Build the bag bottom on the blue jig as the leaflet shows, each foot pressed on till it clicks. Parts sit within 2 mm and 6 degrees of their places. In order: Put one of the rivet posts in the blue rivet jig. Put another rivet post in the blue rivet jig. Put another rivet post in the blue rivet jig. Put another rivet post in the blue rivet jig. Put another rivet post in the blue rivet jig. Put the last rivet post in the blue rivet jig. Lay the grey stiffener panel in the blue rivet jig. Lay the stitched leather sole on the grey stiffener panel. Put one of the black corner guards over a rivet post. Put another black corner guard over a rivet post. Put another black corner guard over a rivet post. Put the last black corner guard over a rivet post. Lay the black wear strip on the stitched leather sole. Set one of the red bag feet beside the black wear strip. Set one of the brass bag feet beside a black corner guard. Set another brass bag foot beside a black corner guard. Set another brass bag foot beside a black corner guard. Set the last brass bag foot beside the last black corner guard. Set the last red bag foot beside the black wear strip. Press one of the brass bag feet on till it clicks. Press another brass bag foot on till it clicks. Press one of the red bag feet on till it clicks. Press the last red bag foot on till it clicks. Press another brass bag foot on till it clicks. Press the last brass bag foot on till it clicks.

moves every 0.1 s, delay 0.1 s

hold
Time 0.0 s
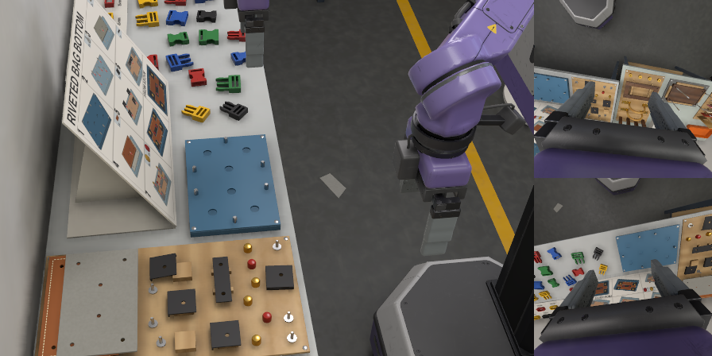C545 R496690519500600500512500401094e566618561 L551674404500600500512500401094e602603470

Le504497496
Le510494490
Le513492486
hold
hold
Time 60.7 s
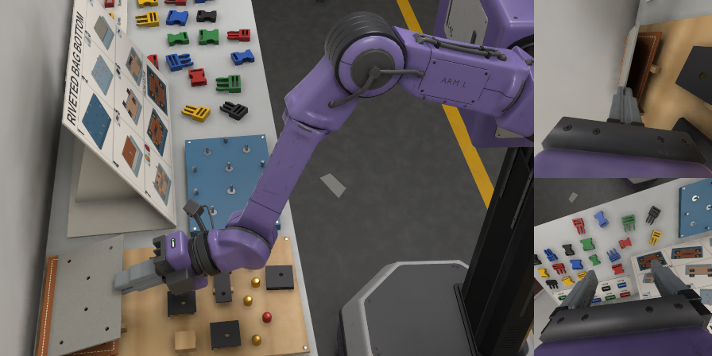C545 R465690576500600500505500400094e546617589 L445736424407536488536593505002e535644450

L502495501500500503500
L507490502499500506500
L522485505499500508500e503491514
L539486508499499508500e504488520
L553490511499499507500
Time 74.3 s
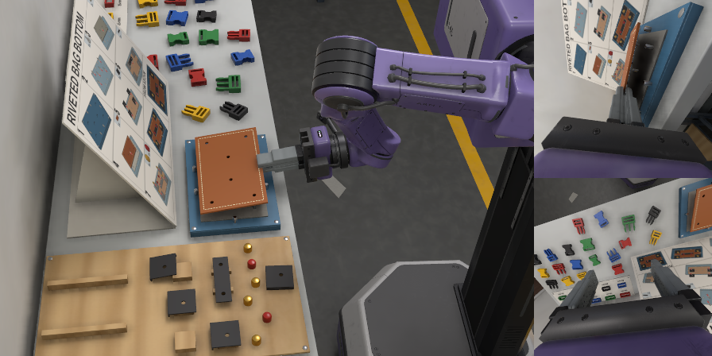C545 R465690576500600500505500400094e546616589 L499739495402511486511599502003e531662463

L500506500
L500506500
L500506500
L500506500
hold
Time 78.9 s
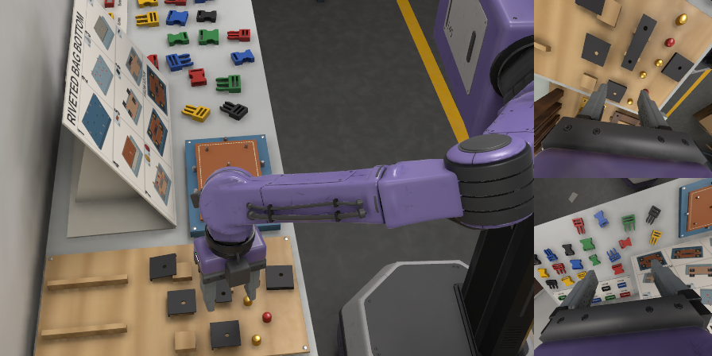C545 R465691576500600500505500400094e546617589 L489735416498600499592503540055e565648396

L499503493500466499500
L498503494500466499500
L498503495500466500500
L499503494500466500500
L499503494500466500500
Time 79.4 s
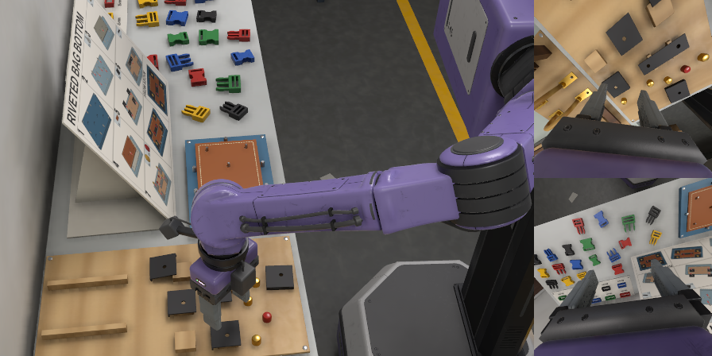C545 R465690576500600500505500400094e546617589 L488736413500600500558500581055e564649397

L499503494500466500500
L499504495500467500500
L499505495500470500500
L499506496500474500500
L500507497500479500500
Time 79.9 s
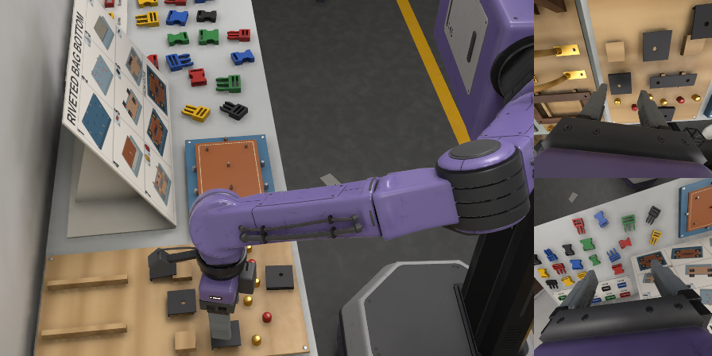C545 R465690576500600500505500400094e546617589 L488738410500600500505500600055e564650396

L500507498499486500500
L500507499499492500500
hold
L500502500500499500500
hold
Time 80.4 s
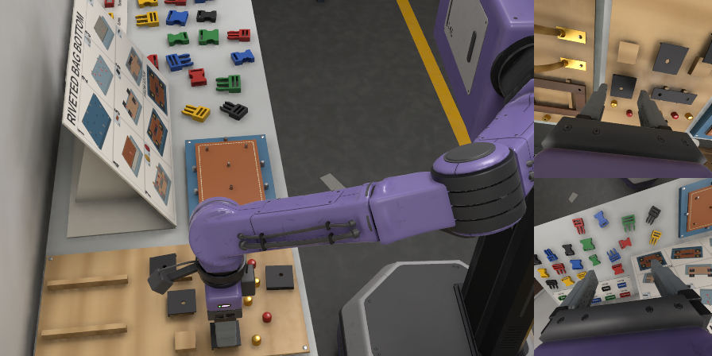C545 R465690576500600500505500400094e546617589 L488741409500600500488500599055e563651397

hold
L500509500500499500500
L500517500
L500519500500499500500
L499513500
hold
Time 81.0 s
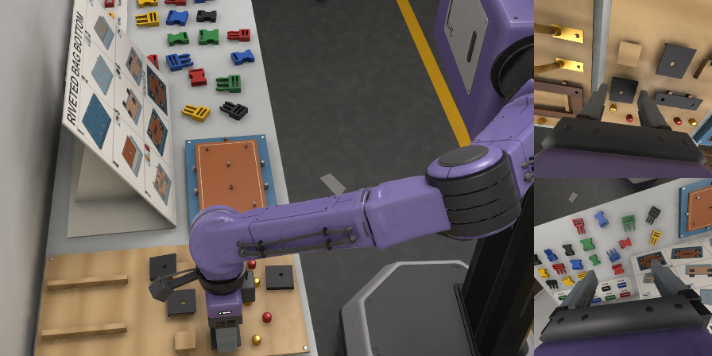C545 R465690576500600500505500400094e546617589 L488746409501600500487500599055e561654397

hold
hold
L501500500500500500460
L500500500500500500460
L500500500500500500460
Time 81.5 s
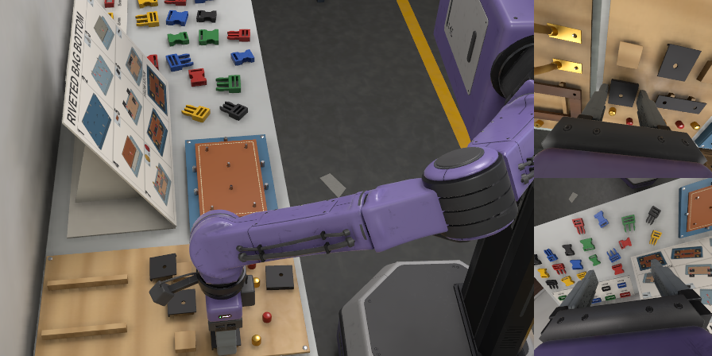C545 R465690576500600500505500400094e546617589 L488747409500600500487500599044e561654397

L500500500500500500490
L500500500500500500490
L500500500500500500490
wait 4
L500492500
L500483503500498500500
L498475515500489500500
L497474530500479500500
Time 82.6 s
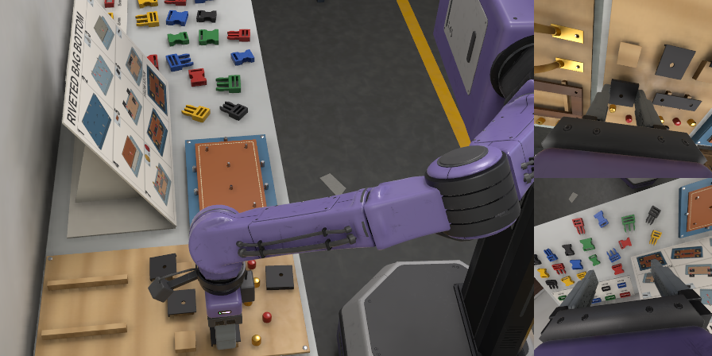C545 R465690576500600500505500400094e546617589 L487744410500600500485500599044e562653397

L494480543500470500500
L493488551500465500500
L492495554500462500500
L493498555500461500500
L493500555500461500500
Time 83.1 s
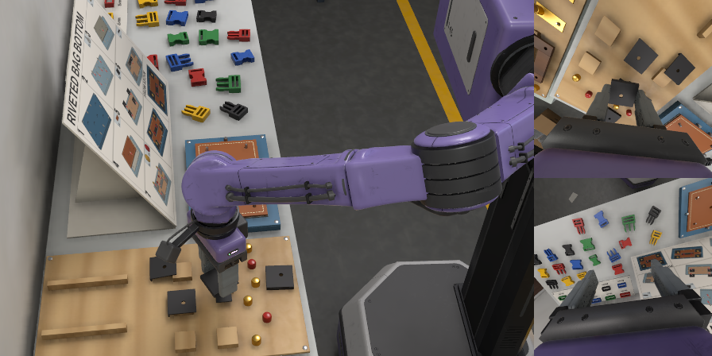C545 R465690576500600500505500400094e546617589 L484737430500600500440500580044e557648402

L493500555501461500500
L493500555501461500500
L493500555501461500500
L493500553500462500500
L493501550500464500500
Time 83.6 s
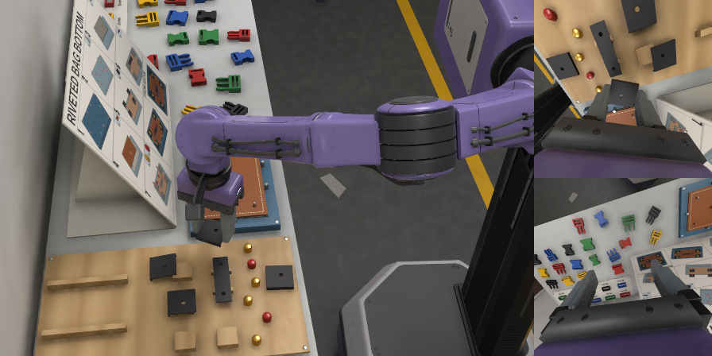C545 R465690576500600500505500400094e546617589 L481737455500600500405500531044e547648413

L494502543500469501500
L496504535500475501500
L497505523500483501500
L498506513500490500500
hold
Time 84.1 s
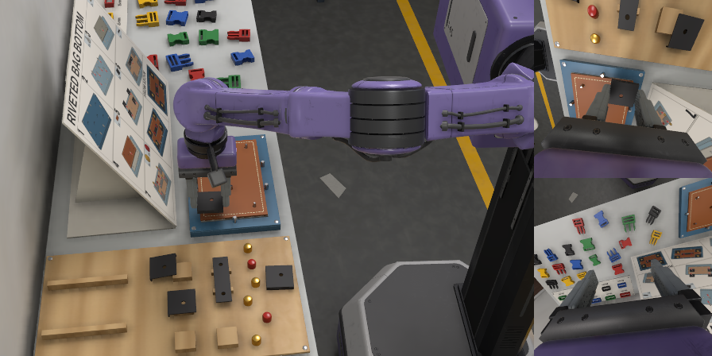C545 R465690576500600500505500400094e546617589 L478738471500600500400500490044e540649425

L500502501
hold
hold
hold
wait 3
L500504500500499500500
